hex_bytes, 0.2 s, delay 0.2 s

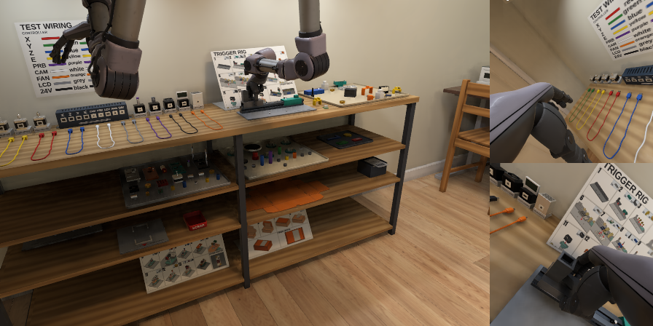R 23 333 1485, -2 100 -1, -35 1 94, 34, tips 15 22 124, 23 71 126, 5 72 125, -12 43 56, -28 40 51. L -537 96 1089, -25 97 -4, 97 25 -6, 96, tips 15 12 123, 26 -105 124, 5 -106 125, -16 -106 122, -40 -102 103. Base. Camera 1236, -2 39 92, 100 5 0

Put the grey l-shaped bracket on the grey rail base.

7FF7FE852800800800CBC800800800800800800800800800800800800800800800800800800800800800000800800800800800800800800800800800800800800800800800800
